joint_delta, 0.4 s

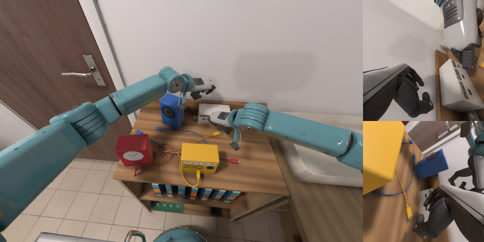R joints 73 39 -84 105 37 -55 18, 546 -120 65, 29 -22 -93, 62 79 0, 14, tips 17 27 106, 17 67 107, 6 44 74. L joints 74 11 -67 66 59 -36 -21, 666 -41 141, 44 -13 -89, -38 87 -31, 10, tips 17 -29 106, 18 -65 108, 6 -43 74. Torso joints 291. Base. Head 6 49. Camera 153 8 543, 66 7 -75, 10 -100 0

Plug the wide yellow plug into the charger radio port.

R478474478443446530524501t499500500i500500500m500500500 L501500500501498500502501t500500500i499500500m500500500 T499 B500500500 E499500
